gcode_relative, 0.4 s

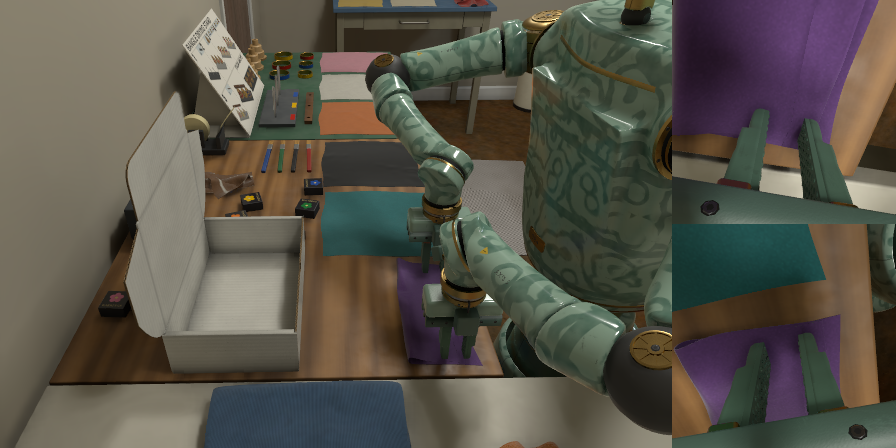R 336 -26 14, -1 0 -100, -99 12 1, 23. L 361 184 15, -3 1 -100, -99 12 3, 24. Base. Camera 617 721 648, -10 -82 -57, -99 12 0

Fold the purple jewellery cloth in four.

T1 G91 G1 X-5.1 Y0.7 Z0.0 A0.0 B0.0 C0.0 S33.6
T2 G91 G1 X-6.0 Y0.6 Z-0.1 A0.0 B0.0 C0.0 S33.7
